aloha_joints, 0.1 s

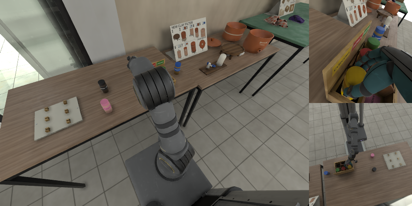R joints -17 20 -27 102 -37 38 118, 554 -135 92, 44 6 -89, 1 -100 -6, 46, tips 13 7 106, 21 65 105, 4 66 104. Torso joints 430. Base. Camera 4 122 594, 52 -30 -80, -50 -86 0
[-0.305, 0.356, -0.478, 1.777, -0.642, 0.659, 2.061, 0.57, 0.013, 0.007, 0.106, 0.021, 0.065, 0.105, 0.004, 0.066, 0.104, 0.430, 0.000, 0.000, 0.000]

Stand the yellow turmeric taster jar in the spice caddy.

[-0.283, 0.314, -0.468, 1.736, -0.607, 0.716, 1.986, 0.78, 0.013, 0.004, 0.105, 0.018, 0.073, 0.105, 0.003, 0.085, 0.104, 0.431, 0.000, 0.000, 0.000]
